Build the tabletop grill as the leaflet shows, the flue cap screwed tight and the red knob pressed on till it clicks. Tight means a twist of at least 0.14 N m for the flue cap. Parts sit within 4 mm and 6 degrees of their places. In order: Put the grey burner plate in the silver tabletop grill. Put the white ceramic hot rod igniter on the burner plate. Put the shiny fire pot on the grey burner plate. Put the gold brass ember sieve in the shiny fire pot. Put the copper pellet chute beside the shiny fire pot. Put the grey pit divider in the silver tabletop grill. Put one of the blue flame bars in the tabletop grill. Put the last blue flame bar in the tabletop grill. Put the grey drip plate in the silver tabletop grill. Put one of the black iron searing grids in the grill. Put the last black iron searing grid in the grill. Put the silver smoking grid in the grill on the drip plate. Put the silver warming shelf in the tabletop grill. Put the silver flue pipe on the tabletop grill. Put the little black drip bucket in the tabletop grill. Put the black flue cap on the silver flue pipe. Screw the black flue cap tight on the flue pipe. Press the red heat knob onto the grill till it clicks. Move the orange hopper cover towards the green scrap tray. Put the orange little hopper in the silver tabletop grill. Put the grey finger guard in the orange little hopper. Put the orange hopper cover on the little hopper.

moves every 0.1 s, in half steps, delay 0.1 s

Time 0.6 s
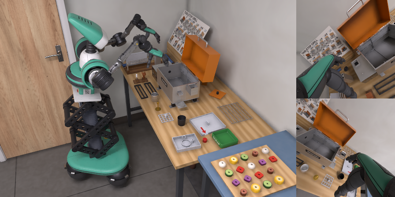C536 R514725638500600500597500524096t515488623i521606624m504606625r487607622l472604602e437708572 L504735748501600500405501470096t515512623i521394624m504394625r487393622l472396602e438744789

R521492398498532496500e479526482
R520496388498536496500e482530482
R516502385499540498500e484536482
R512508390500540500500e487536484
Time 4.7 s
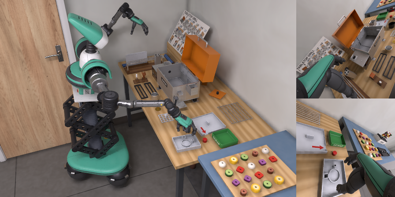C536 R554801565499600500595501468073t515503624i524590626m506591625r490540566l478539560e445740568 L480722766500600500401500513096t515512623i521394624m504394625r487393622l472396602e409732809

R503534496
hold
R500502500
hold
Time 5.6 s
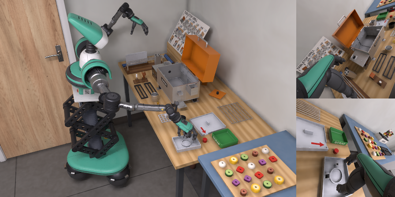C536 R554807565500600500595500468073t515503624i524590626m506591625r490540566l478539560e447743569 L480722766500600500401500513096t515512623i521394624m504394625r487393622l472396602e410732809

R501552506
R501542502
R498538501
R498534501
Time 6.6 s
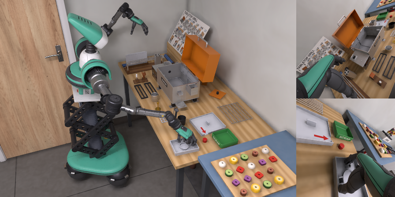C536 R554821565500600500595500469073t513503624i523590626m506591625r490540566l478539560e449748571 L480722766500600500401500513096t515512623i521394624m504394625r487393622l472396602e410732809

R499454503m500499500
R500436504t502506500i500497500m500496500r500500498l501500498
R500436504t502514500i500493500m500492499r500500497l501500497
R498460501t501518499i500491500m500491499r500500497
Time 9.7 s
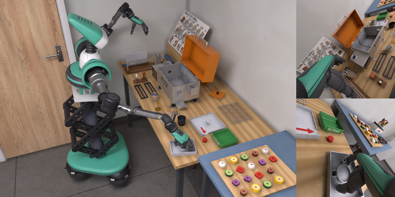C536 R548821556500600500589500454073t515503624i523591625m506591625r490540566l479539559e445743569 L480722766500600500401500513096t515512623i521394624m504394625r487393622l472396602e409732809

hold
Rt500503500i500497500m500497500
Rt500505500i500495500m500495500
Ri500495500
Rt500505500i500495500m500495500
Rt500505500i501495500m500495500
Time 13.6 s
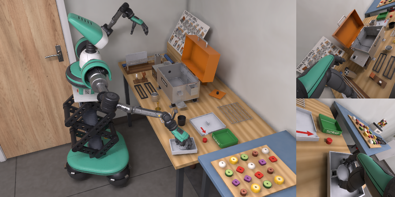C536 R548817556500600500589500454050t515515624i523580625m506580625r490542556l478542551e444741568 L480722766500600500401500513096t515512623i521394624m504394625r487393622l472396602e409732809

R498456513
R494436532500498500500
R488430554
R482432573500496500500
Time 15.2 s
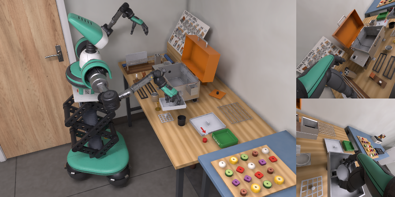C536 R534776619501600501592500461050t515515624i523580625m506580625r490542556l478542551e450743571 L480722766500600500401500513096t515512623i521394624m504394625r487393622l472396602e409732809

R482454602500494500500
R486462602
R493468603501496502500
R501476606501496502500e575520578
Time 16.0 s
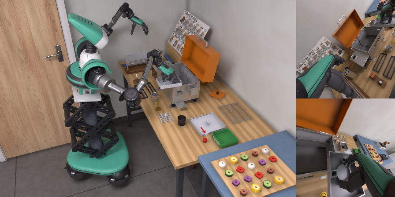C536 R533764663500600501595500467050t515515624i523580625m505580625r490542556l478542551e479749600 L480722766500600500401500513096t515512623i521394624m504394625r487393622l472396602e410732809

R522498610502494499500e543484586
R522496610502494499500e537490591
R521500609e530494595
R521498609502496499500e523490596
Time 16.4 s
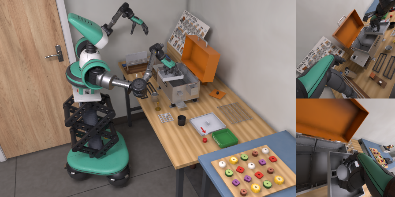C536 R536764683500600502595500470050t515515624i523580625m505580625r490542556l478542551e485747614 L480722766500600500401500513096t515512623i521394624m504394625r487393622l472396602e410732809

R521500609502494499500e515488598
R518506603502494499500e508488588
R518510594502494499500
R516526578
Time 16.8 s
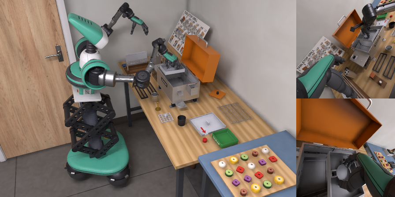C536 R541765708500600502597500474050t515515624i523580625m505580625r490542556l478542551e489744638 L480722766500600500401500513096t515512623i521394624m504394625r487393622l472396602e410732809

R512540561504498498500
R509556543504498498500
R507566526
R504578512
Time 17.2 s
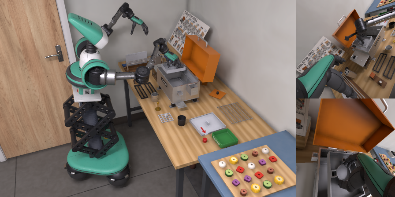C536 R543772719500600502597500476050t515515624i523580625m505580625r490542556l478542551e488746646 L480722766500600500401500513096t515512623i521394624m504394625r487393622l472396602e410732809

R502586504
R500590500
R500588500499500498500e493534495
R500572500e494524497
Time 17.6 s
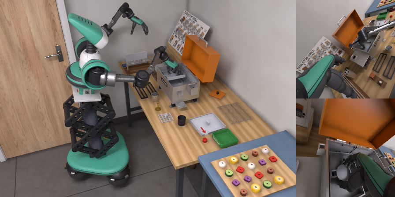C536 R544790721500600503597500476050t515515624i524580625m505580625r490542556l478542551e487754646 L480722766500600500401500513096t515512623i521394624m504394625r487393622l472396602e410732809

R499550498
R499524498
R499508498
hold
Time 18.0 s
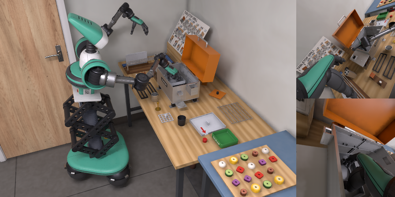C536 R544802721501600502597500476050t515515624i524580625m505580625r490542556l478542551e486758646 L480722766500600500401500513096t515512623i521394624m504394625r487393622l472396602e409732809

hold
R498496501
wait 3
R496502505502500499500
R491508509
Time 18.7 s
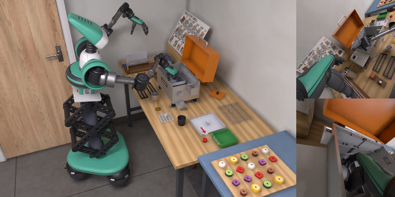C536 R543802721501600503597499476050t515515624i524580625m505580625r490542556l478542551e485759646 L480722766500600500401500513096t515512623i521394624m504394625r487393622l472396602e409732809

R490512512502500499500
R493514508502500499500
R497516504502500499500
R498514501
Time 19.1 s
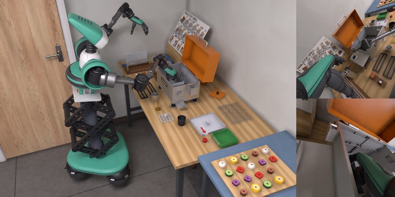C536 R542805723502600504597499476050t515515624i524580625m505580625r490542556l478542551e485760647 L480722766500600500401500513096t515512623i521394624m504394625r487393622l472396602e409732809

R499508498
hold
Ri498481497m501477494r500501499
hold
hold
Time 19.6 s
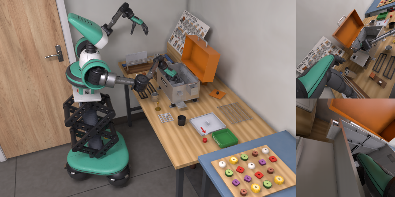C536 R542807723502600504597499476050t515515624i524580625m506580625r490543556l478542551e485761646 L480722766500600500401500513096t515512623i521394624m504394625r487393622l472396602e409732809

R500488500
R500480500
R500480500
hold
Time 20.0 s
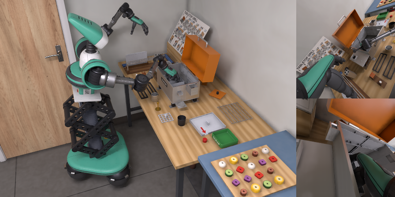C536 R542804723502600504597499476050t514515624i524580625m507581625r490543556l478542551e485760646 L480722766500600500401500513096t515512623i521394624m504394625r487393622l472396602e409732809

hold
hold
Rt505539487
hold
hold
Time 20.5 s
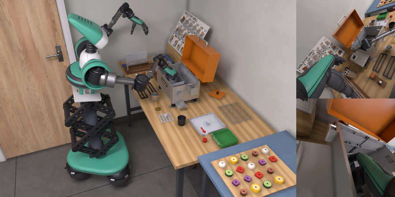C536 R542804723502600504597499476050t515515624i524580625m507580625r490543556l478542551e485760646 L480722766500600500401500513096t515512623i521394624m504394625r487393622l472396602e409732809

R498502501499502498500
R500506500496504497500
R500510500
R500510500
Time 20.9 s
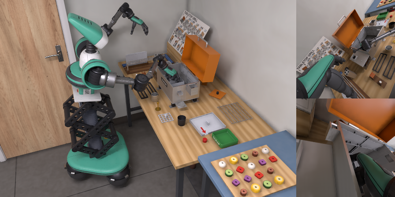C536 R542806723503600503597498474050t516515624i524580625m507580625r490543556l478542551e485761647 L480722766500600500401500513096t515512623i521394624m504394625r487393622l472396602e409732809

R498508501
hold
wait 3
R500490500
R500480500
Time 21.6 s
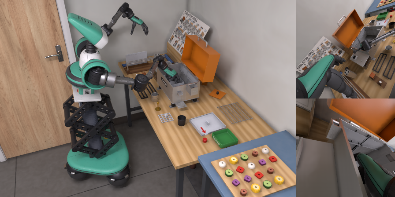C536 R542807723503600503597498474050t516515624i524580625m507580625r490543556l478542551e484761648 L480722766500600500401500513096t515512623i521394624m504394625r487393622l472396602e409732809

R500480500
hold
hold
hold
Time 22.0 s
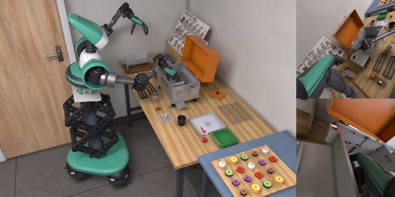C536 R542804723503600503597498474050t516515624i524580625m507580626r490543556l478542551e485760648 L480722766500600500401500513096t515512623i521394624m504394625r487393622l472396602e409732809

hold
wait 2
R499498498503496496500
R498498496505490493500
R497498495509484486500
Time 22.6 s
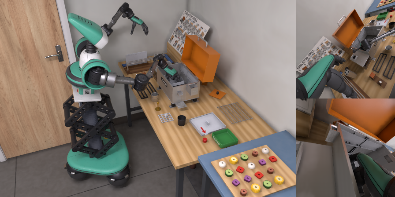C536 R542804723504600504597497476050t516515624i524580625m507580626r490543556l478542551e485761645 L480722766500600500401500513096t515512623i521394624m504394625r487393622l472396602e409732809

R499498494511478483500e503506446
R497500495511478483500
R499502494509482486500
R495512494509486491500
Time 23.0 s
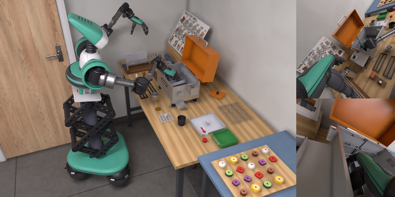C536 R543803723513599510599488488050t519515624i523580625m506580626r490543556l478542551e485761638 L480722767500600500401500513096t515512623i521394624m504394625r487393622l472396602e409732809

R495518491
R496522493
R498524492
hold
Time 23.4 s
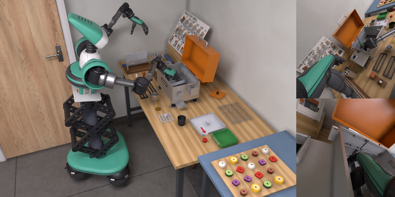C536 R542804723511599509599490490050t521515624i523581625m506580626r490543556l478542551e485761638 L480722767500600500401500513096t515512623i521394624m504394625r487393622l472396602e409732809

hold
hold
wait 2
R500510491
R500502491
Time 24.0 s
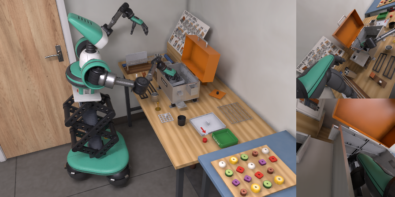C536 R542804723510599509599491490050t521515624i523581625m506580626r490543556l478542551e485761639 L480722767500600500401500513096t515512623i521394624m504394625r487393622l472396602e409732809

R500498491
R498500492
hold
hold
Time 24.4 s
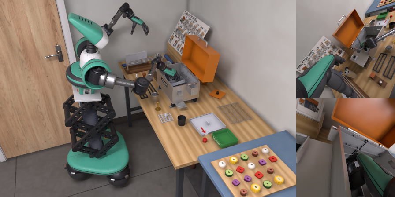C536 R542804723511599510599490490050t520515624i523580626m506580626r490543556l478542551e485761638 L480722767500600500401500513096t515512623i521394624m504394625r487393622l472396602e410732809

hold
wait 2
R495506494510500497500
R493510495508504503500
R494512497507502501500
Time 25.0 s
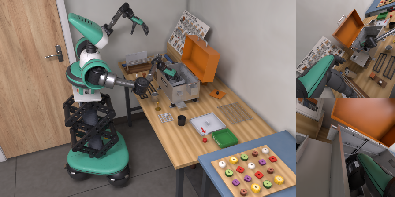C536 R542804722509599510599492488050t519515624i523580626m507580626r490543556l478542551e485762638 L480722767500600500401500513096t515512623i521394624m504394625r487393622l472396602e410732809

R496514497505500497500
R496518497
R496522497
hold
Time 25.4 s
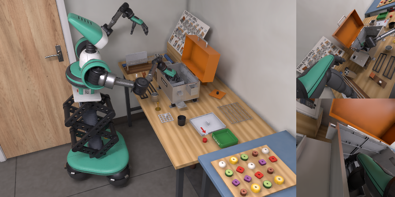C536 R541805722506599511599496487050t520516624i523581626m507580626r490543556l478542551e485762638 L480722766500600500401500513096t515512623i521394624m504394625r487393622l472396602e409732809

hold
hold
hold
hold
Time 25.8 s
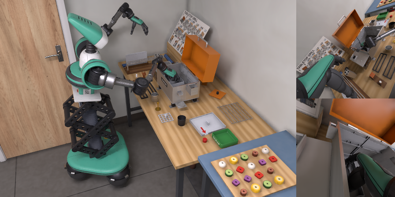C536 R541806722505599511599497487050t521516624i523581626m507580626r490543556l478542551e485762639 L480722766500600500401500513096t515512623i521394624m504394625r487393622l472396602e409732809

hold
R496514497
hold
R496512497
R496502497
R496494497
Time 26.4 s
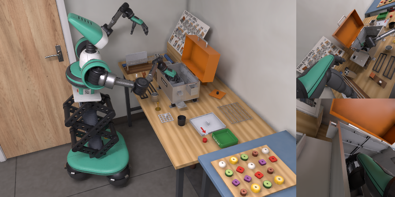C536 R541806722505599511599497487050t521516624i523581626m507580626r490543556l478542551e485762639 L480722766500600500401500513096t515512623i521394624m504394625r487393622l472396602e409732809

R496492497
hold
hold
hold
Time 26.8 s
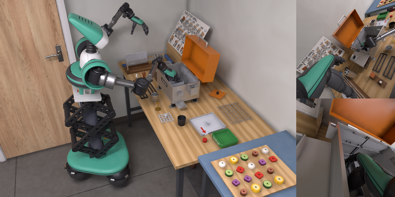C536 R542805722506599511599496487050t520516624i523580626m507580626r490543556l478542551e485762638 L480722767500600500401500513096t515512623i521394624m504394625r487393622l472396602e410732809

hold
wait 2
R496498497501500493500
R496498497498504492500
R495504498
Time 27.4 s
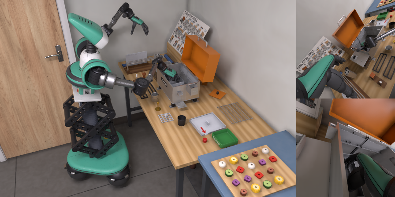C536 R542805722507599510599495486050t521516624i523580626m507580626r490543556l478542551e485762639 L480722766500600500401500513096t515512623i521394624m504394625r487393622l472396602e410732809

R496512500
R496514500499500494500
hold
hold
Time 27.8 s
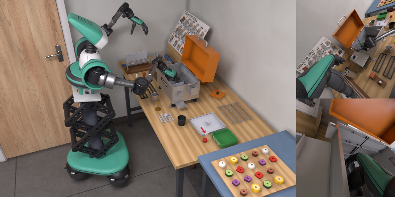C536 R541805722506599510599496486050t521516624i523581626m507580626r490543556l478542551e485762639 L480722766500600500401500513096t515512623i521394624m504394625r487393622l472396602e409732809

hold
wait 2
R496498500
R496490500e503494492
R496486500
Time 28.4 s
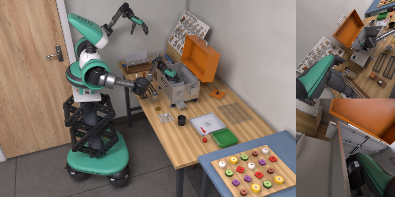C536 R542805722505599509599496486050t521516624i523580626m507580626r490543556l478542551e485762639 L480722766500600500401500513096t515512623i521394624m504394625r487393622l472396602e409732809

hold
hold
hold
Rt500537487i500493498m499471490
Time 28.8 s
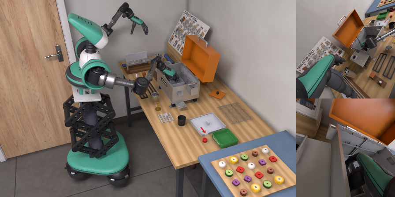C536 R541803722509599510599492485037t520521623i522565623m507581626r490543556l478542551e485761638 L480722766500600500401500513096t515512623i521394624m504394625r487393622l472396602e409732809

hold
hold
hold
R505508497498502492500t499535488m500469489
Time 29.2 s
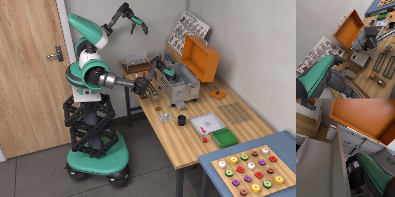C536 R541803722509599510599492486033t520522623i522558621m506582627r490543556l478542551e485761638 L480722766500600500401500513096t515512623i521394624m504394625r487393622l472396602e409732809

R508514498495504487500
R506522499495504487500
R506528499
R505528497498504488500t499539485m500473490
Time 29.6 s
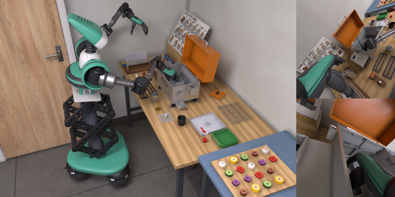C536 R541803722511599508598490485034t520520624i522558621m505580627r490543556l478542551e485761639 L480722766500600500401500513096t515512623i521394624m504394625r487393622l472396602e409732809

hold
hold
R504524498t501519492i500494499m500485496
Rt500508498i499490498m500493500
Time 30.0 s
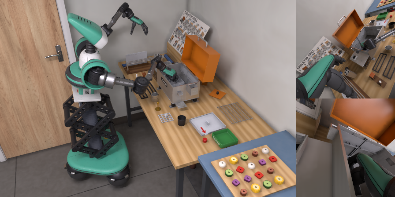C536 R541804722511599507598490485000t518553613i522561622m506555618r490543556l478542551e485761640 L480722766500600500401500513096t515512623i521394624m504394625r487393622l472396602e410732809

Rt497480511i501504503m501508507r500497510l501497508
Rt497483510i501502502m501506506
Rt497486508i501501502m501504505
Rt499498503i501498501m500498502
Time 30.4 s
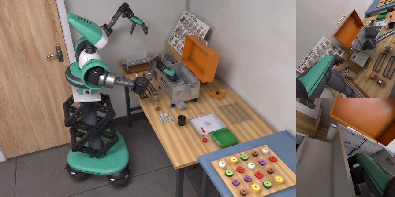C536 R542804722511599507598490485006t516539623i523562625m507558624r490540564l479539558e485761640 L480722766500600500401500513096t515512623i521394624m504394625r487393622l472396602e410732809

Rt500503501i500496501m500496501
Rt500504500i500495500m500495500
R502524499t500495500i500499500m500504500
R502514499t500488500i500506500m500511500
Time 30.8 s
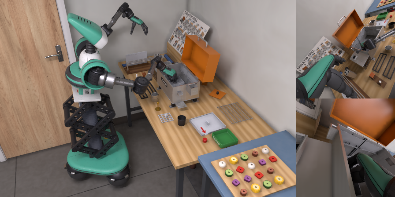C536 R542804722511599507598490485001t515541625i524559626m507554626r490540565l479539559e485761640 L480722766500600500401500513096t515512623i521394624m504394625r487393622l472396602e409732809

R502502499t500483500i500513500m500517500
R502480499t500483500i500515500m500516500
R502454499500498491500
R504428498496488500500
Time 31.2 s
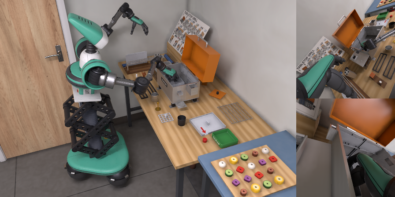C536 R542803722513599507598488484029t515525625i524569626m507569626r490540565l479539559e485761640 L480722766500600500401500513096t515512623i521394624m504394625r487393622l472396602e410732809

R505416497491480509500e513452495
R505422497490474512500
R503434496492470511500
R500448496497466506500
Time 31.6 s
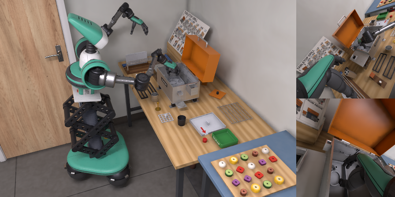C536 R543786721508600503600492500040t515519624i524574626m507574626r490540565l479539559e488752638 L480722766500600500401500513096t515512623i521394624m504394625r487393622l472396602e410732809

R496456493498464501500
R495460491500464500500
R496464493500464500500
R495466496500462500500
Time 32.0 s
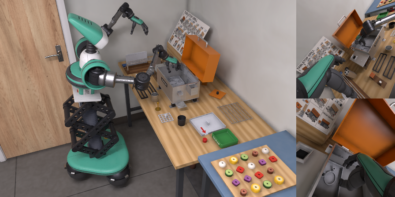C536 R542776720506600503596494526040t515519624i524574626m507574626r490540565l479539559e488749632 L480722766500600500401500513096t515512623i521394624m504394625r487393622l472396602e410732809

R495468496500464500500
R496472493502470499500e499488476
R497480495503478501500
R498490496
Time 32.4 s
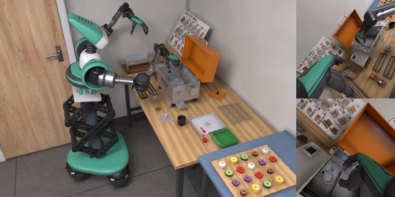C536 R541771719505600504589494546040t515519624i524574626m507574626r490540565l479539559e488748628 L480722766500600500401500513096t515512623i521394624m504394625r487393622l472396602e410732809

R498498501
R500500500500500500500
hold
R500500500
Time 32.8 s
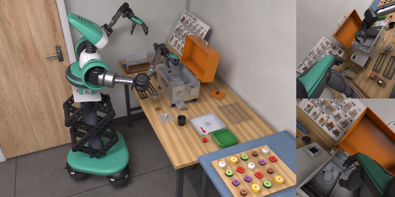C536 R541770719505600505586494550040t515519624i524574626m507574626r490540565l479539559e488747627 L480722766500600500401500513096t515512623i521394624m504394625r487393622l472396602e409732809

hold
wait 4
R499502498
hold
hold
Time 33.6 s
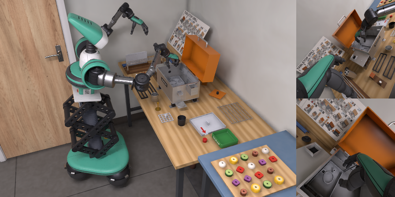C536 R541770719505600505586494550040t515519624i524574626m507574626r490540565l479539559e488748627 L480722766500600500401500513096t515512623i521394624m504394625r487393622l472396602e409732809

hold
R489490506500498500500t500506500i500494500m500495500
R476482510500496500500t500511499i499494499m499495499l500501500
R451488523501486502500t500502500i500497500m500498500
R427504534502474504500t500506499i500496499m500496499
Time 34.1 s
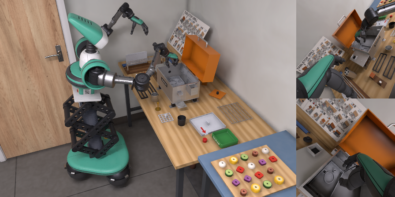C536 R538768720505600505585493552029t515526624i523569625m506570625r490540566l479539559e488747627 L480722766500600500401500513096t515512623i521394624m504394625r487393622l472396602e409732809

R409520541503468505500t500498500i501500500m500499500
R403526544503468505500
R402530545503468505500i500501500e498520505
R400532546503468505500e498518510
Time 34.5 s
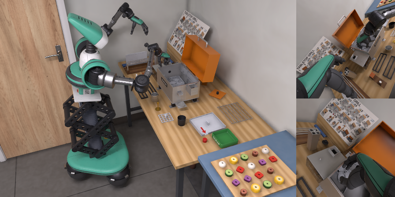C536 R522771728501600507574495567028t515526624i524568625m506569625r490540566l479539559e488751627 L480722766500600500401500513096t515512623i521394624m504394625r487393622l472396602e409732809

R400532546503468505500
R401530548504468507500
R402532545504468507500
R402534545503468505500
